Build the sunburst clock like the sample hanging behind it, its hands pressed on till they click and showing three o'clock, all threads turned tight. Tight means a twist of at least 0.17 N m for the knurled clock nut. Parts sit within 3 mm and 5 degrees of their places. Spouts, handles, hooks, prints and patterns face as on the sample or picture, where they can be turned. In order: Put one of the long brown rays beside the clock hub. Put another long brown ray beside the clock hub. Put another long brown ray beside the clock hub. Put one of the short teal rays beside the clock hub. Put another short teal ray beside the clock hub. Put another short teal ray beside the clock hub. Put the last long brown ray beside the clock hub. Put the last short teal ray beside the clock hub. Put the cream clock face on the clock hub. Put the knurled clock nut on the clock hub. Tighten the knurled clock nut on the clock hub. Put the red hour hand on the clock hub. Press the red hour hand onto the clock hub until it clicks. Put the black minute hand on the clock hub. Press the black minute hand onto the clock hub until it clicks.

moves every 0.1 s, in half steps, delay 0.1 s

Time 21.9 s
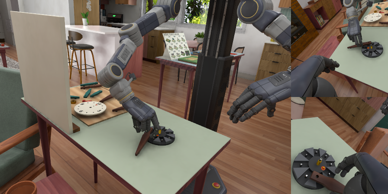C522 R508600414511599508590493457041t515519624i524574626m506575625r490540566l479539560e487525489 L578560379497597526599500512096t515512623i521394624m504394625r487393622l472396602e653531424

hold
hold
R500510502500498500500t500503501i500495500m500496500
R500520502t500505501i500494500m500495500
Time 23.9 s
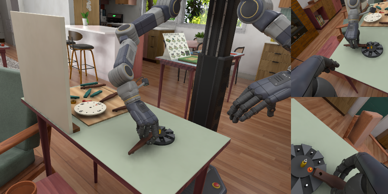C522 R509603406501600500575499434022t515527625i524564625m506565625r490540558l479540553e483526493 L578560379497597526599500512096t515512623i521394624m504394625r487393622l472396602e653531424

Rr499501498l500501499
hold
hold
R501508506488502486500r500502499l500501499
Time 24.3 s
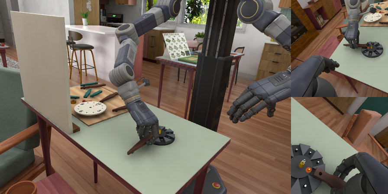C522 R509603406501600500575499434022t515527625i524564625m506565625r490541557l478541552e483526494 L578560379497597526599500512096t515512623i521394624m504394625r487393622l472396602e653531424

R499514508477504476500
R495510507482504483500
R497504506
R501504504502500502500
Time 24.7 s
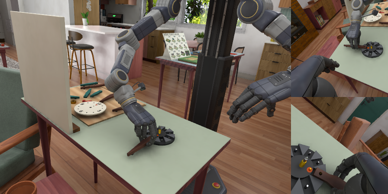C522 R508605407512599488573483434022t515527625i524564625m506564625r490543556l478541551e483533500 L578560379497597526599500512096t515512623i521394624m504394625r487393622l472396602e653531424

R504506501509500509500
R504506499513500518500
R504506499515500523500
R504504501510500514500
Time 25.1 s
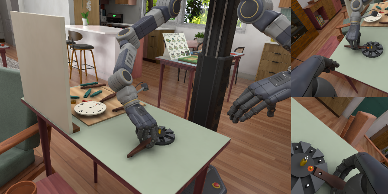C522 R509607406501600497574498433022t515527625i524564625m506564625r490543556l478541551e484529495 L578560379497597526599500512096t515512623i521394624m504394625r487393622l472396602e653531424

R502500502503500505500
hold
hold
Rt501512497i499494498m500495498
R500496502t500504499i500498499m500498499
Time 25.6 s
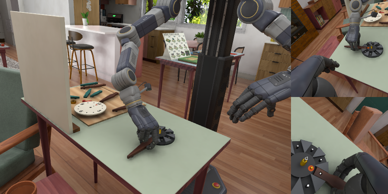C522 R509607406499600499574500433022t515527625i524564625m506564625r490543556l478541551e484528494 L578560379497597526599500512096t515512623i521394624m504394625r487393622l472396602e653531424

Rt500499500i500501500m500501500
R502492502t500498500i500502500m500502500
R501482504t500497500i500503500m500503500e490486498
R499468508t500496500i500504500m500504500
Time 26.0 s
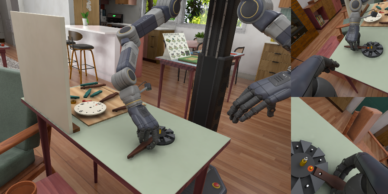C522 R509606406499600499574500433026t515525625i525566625m506566625r490543556l478541551e483527494 L578560379497597526599500512096t515512623i521394624m504394625r487393622l472396602e653531424

R495446521t500492500i500510500m500509500r500498504l500499501
R489434545500502500500t500494500i499508500r500499503l501498505
R479446578500504500500r500498507l500499504e431472576
R473466605l500499503e434482597
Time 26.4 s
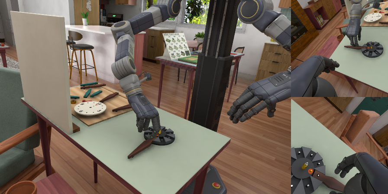C522 R507595413498600499573500432042t515518625i524575625m506575625r490542559l478540554e471521505 L578560379497597526599500512096t515512623i521394624m504394625r487393622l472396602e653531424

R472482615500502500500r500500504l500500502e448494609
R471492617500504500500r500500502e462496611
R473498617r500500502l501500502e472494613
R473500617500502500500e484496615
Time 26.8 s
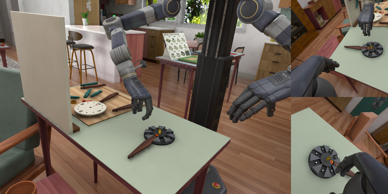C522 R500591438498600498571500430043t515518625i524575625m506576625r490541564l478540557e461519531 L578560379497597526599500512096t515512623i521394624m504394625r487393622l472396602e653530424

R471500617500502500500l500500502e494494616
R471500617500502500500r500500501l500500502e505494618
R469504617500504500500e518494618
R470510613e527492612
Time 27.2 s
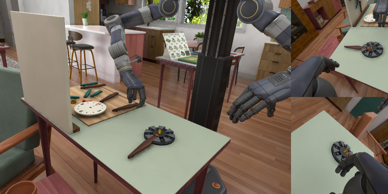C522 R495591461497600497570500429043t515518625i524575625m506576625r490541566l478539559e461518551 L578560379497597526599500512096t515512623i521394624m504394625r487393622l472396602e653531424

R474522601500502500500e534498594
R479532582500502500500e535506572
R488536547
R495532517502500500500
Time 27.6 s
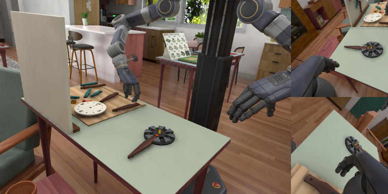C522 R489597484497600496568499427043t515518625i524575625m506576625r490541566l478539560e470519575 L578560379497597526599500512096t515512623i521394624m504394625r487393622l472396602e653531424

R500518502
hold
hold
hold
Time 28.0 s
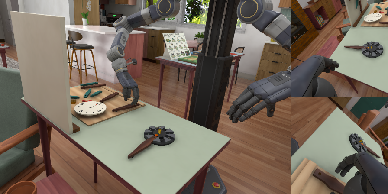C522 R489600484497600497568500427043t515518625i524575625m506576625r490541566l478539560e470520574 L578560379497597526599500512096t515512623i521394624m504394625r487393622l472396602e653531424

R500512502t500506500i500495500m500495500
R500524500
R500526498t500506500i500495500m500495500
R500520500t500505500i500495500m500495500
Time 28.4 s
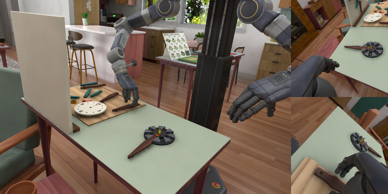C522 R489604484497600497568500427034t515522625i524571625m506571625r490541566l478539560e471523573 L578560379497597526599500512096t515512623i521394624m504394625r487393622l472396602e653531424

Rt500505500i500495500m500495500
R502502502t500505500i500495500m500495500
Rt500506500i500495500m500495500
Rt500501500i500495500m500499500
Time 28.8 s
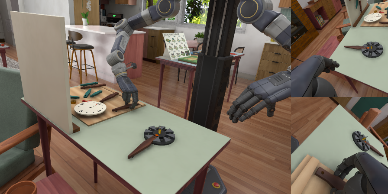C522 R489606484497600497568500427024t515526625i524566626m506566626r490541566l478539560e471523573 L578560379497597526599500512096t515512623i521394624m504394625r487393622l472396602e653531424

Rt500505498i500499499m500498499
Rt501510497i499497499m500496498r500500498l500500498
R500498502t501516495i499495498m500494497r500500497
R500484502t501516496i499493498m500493497l501500497
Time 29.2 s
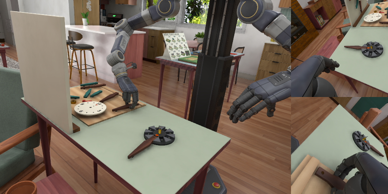C522 R489606484497600497568500427022t515528624i524565625m507565625r490541564l478539558e471523573 L578560379497597526599500512096t515512623i521394624m504394625r487393622l472396602e653531424

R500468498500504500500r500500497e490478500
R506458485500518500500t501514496r500500497l501501498
R513456472500532500500r500500497l501501498
R516462464500538498500
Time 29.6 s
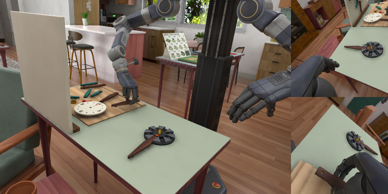C522 R490597481497600498558500418021t515528624i524565625m507565625r490540561l479540555e469518573 L578560379497597526599500512096t515512623i521394624m504394625r487393622l472396602e653530424

R514468462500538498500r500500497l500500498
R517478460500536500500
R517488458500536500500m499493498r500501497l500500498
R520492453500538498500
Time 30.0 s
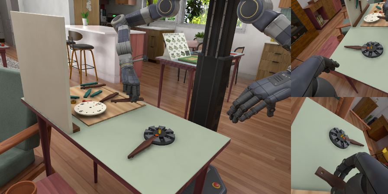C522 R493593471497600499533500406021t515529624i524565625m507565625r490541558l479540553e468520569 L578560379497597526599500512096t515512623i521394624m504394625r487393622l472396602e653530424

R521492447500542498500l500501498
R522496439500550500500
R524498429500556500500r499501499
R527502417500564500500
